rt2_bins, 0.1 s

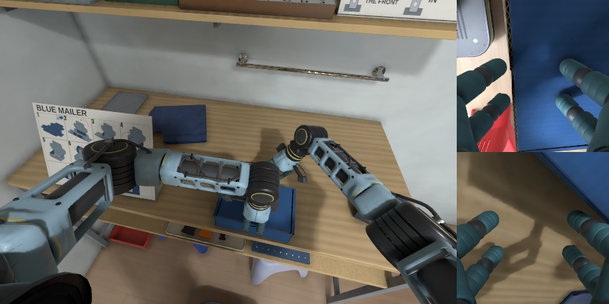R 579 -34 885, 0 34 -94, -64 72 26, 58, tips 19 -37 131, 19 37 131, -19 37 131, -19 -37 131. L 389 3 920, 10 0 -100, 100 0 10, 45, tips 19 31 131, 19 -30 131, -19 -30 131, -19 30 131. Base. Camera 131 18 1496, 64 16 -75, 24 -97 0

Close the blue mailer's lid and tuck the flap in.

0 128 128 128 128 128 128 123 128 128 128 128 128 128 128 128 128 128 128 128 128 128 128 128 128 128 144 128 128 128 128 128 128 128 128 128 128 128 128 128 128 128
